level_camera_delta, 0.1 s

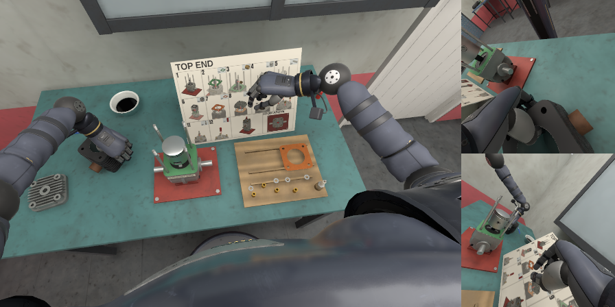R 72 519 423, -41 91 10, -88 -42 23, 0, tips 15 37 124, 16 57 126, 6 43 74, -10 40 66, -22 39 59. L -398 696 335, -21 97 10, -85 -23 46, 18, tips 15 -28 123, 18 -62 125, 3 -62 126, -13 -60 122, -28 -58 109. Base. Head -16 63. Camera 731, 0 89 45, 100 0 0

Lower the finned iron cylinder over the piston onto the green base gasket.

R501499498500500500500t500500500i499500500m500500500r500500500l500500500 L500478500504500505485t505459480i502524490m501514494r501506498l500500500 B500500500 E500500
